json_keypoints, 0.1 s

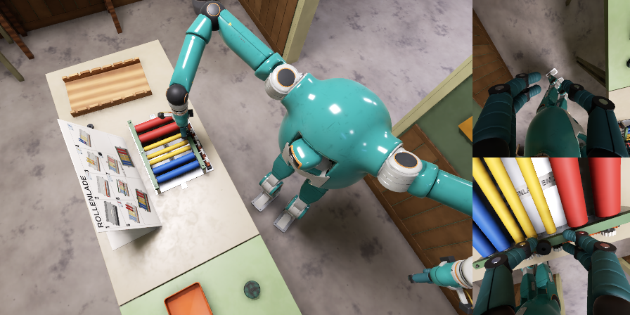R 330 -453 80, 0 0 -100, -60 -80 0, 39, tips 0 -31 146, 12 26 146, -12 26 146. L 254 449 309, 1 -1 -100, 76 -65 1, 32, tips 0 25 145, 12 -24 147, -12 -24 147. Base. Camera 665 62 1147, -34 -24 -91, -68 73 7
{"right": {"points": [329.5, -453.6, 199.6, 347.7, -429.7, 79.7, 311.9, -477.2, 79.6], "thumb": [0.0, -30.8, 146.1], "index": [11.5, 25.8, 146.5], "middle": [-11.5, 25.7, 146.4]}, "left": {"points": [253.6, 449.9, 429.3, 274.1, 432.5, 309.6, 234.8, 466.0, 309.1], "thumb": [0.0, 24.9, 145.3], "index": [11.5, -23.9, 146.9], "middle": [-11.5, -23.9, 146.9]}, "base": [0.0, 0.0, 0.000]}

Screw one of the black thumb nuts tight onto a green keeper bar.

{"right": {"points": [352.1, -445.3, 198.8, 369.2, -423.4, 78.8, 335.7, -467.4, 78.8], "thumb": [0.0, -26.5, 145.2], "index": [11.5, 25.8, 146.6], "middle": [-11.5, 25.5, 146.7]}, "left": {"points": [253.7, 448.3, 429.9, 274.1, 431.1, 310.2, 235.0, 464.6, 309.7], "thumb": [0.0, 24.7, 145.5], "index": [11.5, -23.5, 147.0], "middle": [-11.5, -23.5, 147.0]}}
